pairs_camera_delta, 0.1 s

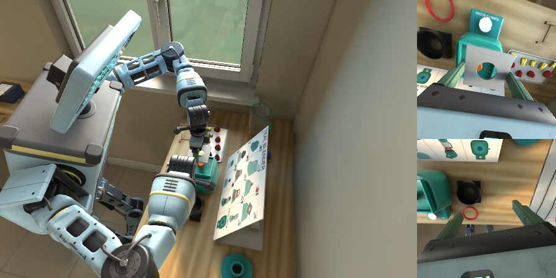R -78 224 891, -1 68 74, 5 74 -68, 110. L -41 54 1084, 0 67 74, 20 -72 66, 93. Base. Camera 1005, 1 -68 -74

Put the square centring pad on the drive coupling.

R: position x=+0 y=+0 z=+0 | L: position x=+7 y=+20 z=-12 rotation rx=-0.3 ry=+0.4 rz=+0.0 grip=-14 | base forward=+0 left=+0 turn_left=+0.0
